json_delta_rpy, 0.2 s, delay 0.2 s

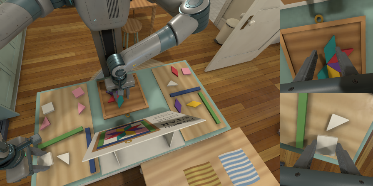R 755 -423 55, 1 0 -100, 98 19 1, 52. L 554 -35 54, 0 0 -100, -2 -100 0, 50. Base. Camera 903 -83 701, -47 20 -86, 31 95 5

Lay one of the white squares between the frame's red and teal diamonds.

{"right": {"position": {"x": -23.4, "y": 31.2, "z": 1.3}, "rotation": {"roll": 0.6, "pitch": -0.2, "yaw": 8.0}, "grip": 0.33}, "left": {"position": {"x": -12.6, "y": 40.2, "z": 1.2}, "rotation": {"roll": -0.1, "pitch": -0.2, "yaw": -2.2}}}
